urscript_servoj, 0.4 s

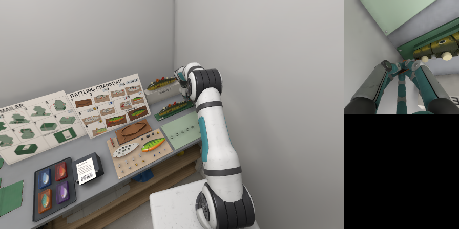R joints 6 55 69 -26 48 -9, 765 -155 79, 15 -35 -93, 94 33 3, 7, tips 0 -9 145, 12 -3 147, 7 11 147, -7 11 147, -12 -4 146. Torso joints 699. Base. Camera 19 167 814, 63 -16 -76, -25 -97 0
servoj([0.1033, 0.9628, 1.2007, -0.4583, 0.8348, -0.1514])
rq_move(244)
set_thumb([0.000, -0.009, 0.145])
set_index([0.012, -0.003, 0.147])
set_middle([0.007, 0.011, 0.147])
set_ring([-0.007, 0.011, 0.147])
set_little([-0.012, -0.004, 0.146])
set_torso([0.699])
set_base([0.000, 0.000, 0.0000])

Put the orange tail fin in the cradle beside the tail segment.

servoj([0.0843, 0.9638, 1.2320, -0.5588, 0.8080, -0.0400])
rq_move(255)
set_thumb([0.000, -0.006, 0.144])
set_index([0.008, 0.001, 0.144])
set_middle([0.005, 0.007, 0.144])
set_ring([-0.005, 0.006, 0.144])
set_little([-0.010, 0.000, 0.144])
